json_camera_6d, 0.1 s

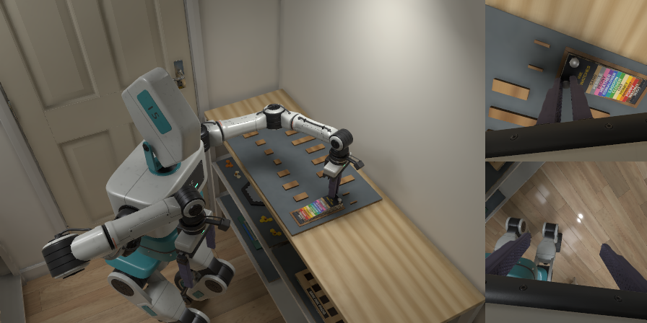R -119 286 1259, 4 73 68, -39 63 -67, 128. L 344 116 1700, 3 73 68, -61 55 -57, 15. Base. Camera 1308, -3 -73 -68
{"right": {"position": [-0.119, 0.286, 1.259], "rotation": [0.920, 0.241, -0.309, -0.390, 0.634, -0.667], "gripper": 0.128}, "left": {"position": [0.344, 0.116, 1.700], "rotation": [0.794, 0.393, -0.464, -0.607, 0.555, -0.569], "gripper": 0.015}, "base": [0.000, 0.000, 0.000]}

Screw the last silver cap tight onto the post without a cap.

{"right": {"position": [-0.119, 0.286, 1.259], "rotation": [0.920, 0.241, -0.309, -0.390, 0.634, -0.667], "gripper": 0.128}, "left": {"position": [0.344, 0.115, 1.700], "rotation": [0.399, 0.612, -0.682, -0.916, 0.295, -0.272], "gripper": 0.000}, "base": [0.000, 0.000, 0.000]}
